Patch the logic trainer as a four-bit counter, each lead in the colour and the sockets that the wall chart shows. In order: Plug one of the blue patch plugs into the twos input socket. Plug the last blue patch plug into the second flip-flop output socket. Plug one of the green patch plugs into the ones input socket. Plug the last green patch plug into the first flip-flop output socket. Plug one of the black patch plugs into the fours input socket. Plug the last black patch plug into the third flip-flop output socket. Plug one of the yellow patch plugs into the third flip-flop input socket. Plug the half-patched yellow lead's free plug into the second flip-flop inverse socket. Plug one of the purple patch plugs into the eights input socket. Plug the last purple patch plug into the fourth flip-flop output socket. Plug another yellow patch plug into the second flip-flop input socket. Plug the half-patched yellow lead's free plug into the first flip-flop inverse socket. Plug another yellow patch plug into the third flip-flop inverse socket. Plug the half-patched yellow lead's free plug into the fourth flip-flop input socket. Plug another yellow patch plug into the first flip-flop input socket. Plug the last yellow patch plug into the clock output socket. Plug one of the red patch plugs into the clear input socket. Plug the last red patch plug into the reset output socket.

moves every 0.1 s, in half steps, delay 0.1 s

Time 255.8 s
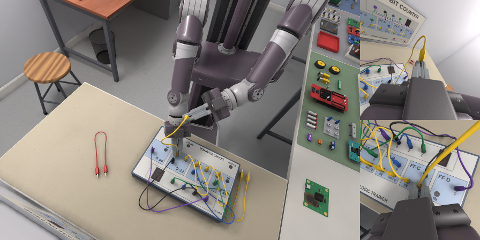C555 R520683333507579439401500489011e522584412 L517625338410524463456459580003e599563400

hold
hold
R502498502502500500515
hold
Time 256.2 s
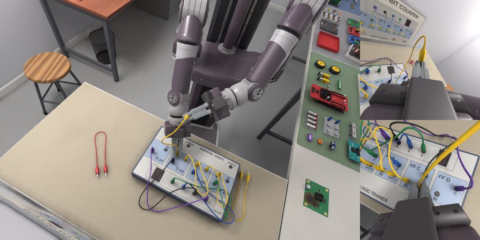C555 R520683333507579439401500489011e522584412 L517625339410524463456459580003e599563400

hold
hold
R500496504 L502500502498500500500
R498486512 L506512494494500498500
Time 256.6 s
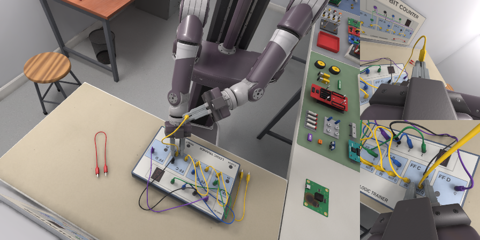C555 R520683334507579439401500489026e522583412 L517625339410524463456459580003e599563400

R498472522 L512528482488498496500
R498460530 L520546468480496494500
R500454530 L524560458474496492500e490544462
R502446524504500498500 L528560450474496492500e496556466
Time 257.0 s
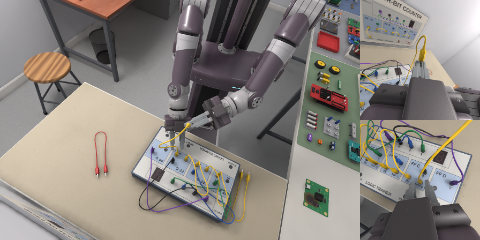C555 R520677338507579439401500489026e522579416 L520633333412523459454470583003e598567396

R506440514508498498500 L530550448478494492500e504556474
R510440502510498496500 L524530462484496494500
R510444494510500496500 L516516478490498496500
R510446492510500496500e500468486 L510510486494498498500e504516496
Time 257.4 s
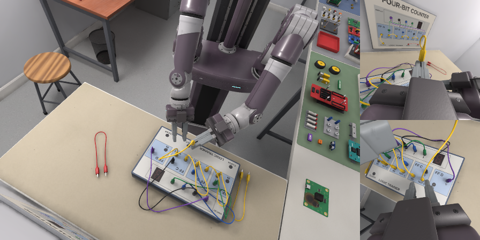C555 R521664340509582443401503488026e522564416 L525642324414521454451484586003e598577389

R512444490508498494500e502486506 L508506490e504516500
R512440492508498494500
R512440494510500496500
R512444490512500496500 L500498500
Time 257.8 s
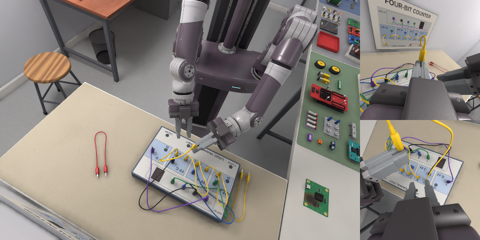C555 R523652338513585449401507487026e522556417 L526644322414520453450486585003e598580389

R512440488512498496500
R512428488514498494500
R512428492514500494500
R510446494510500496500
